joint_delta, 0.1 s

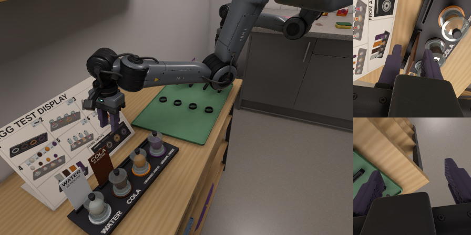R joints 17 -3 -11 80 -1 -97 12, 523 -147 153, 0 0 -100, 0 -100 0, 94. L joints 10 7 78 101 -30 -103 -109, 214 673 219, 6 14 -99, -86 -49 -12, 32. Torso joints 667. Base. Camera -367 797 680, 65 -43 -63, -58 -81 -4

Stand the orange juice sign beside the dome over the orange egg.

L450407427606555556666500 B500500500
